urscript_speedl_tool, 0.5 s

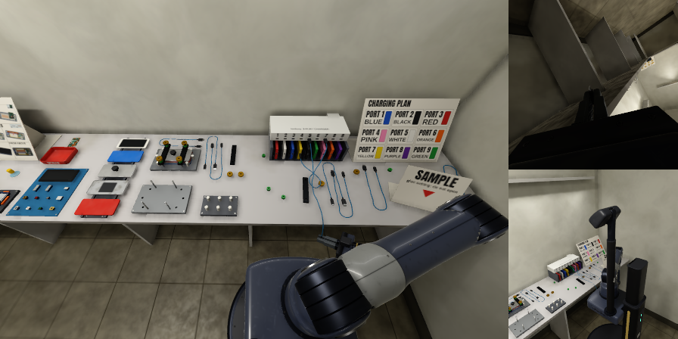R 279 831 278, -83 32 46, -53 -21 -82, 6. Base. Head 0 52. Camera 1541, 0 79 61, 100 0 0

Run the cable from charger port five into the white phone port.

speedl(in_tool([-0.061, 0.021, -0.022, 0.22, 0.35, 0.33]), a=5)
rq_move(255)
set_base([0.000, 0.000, 0.000])
set_head([0.00, 0.00])
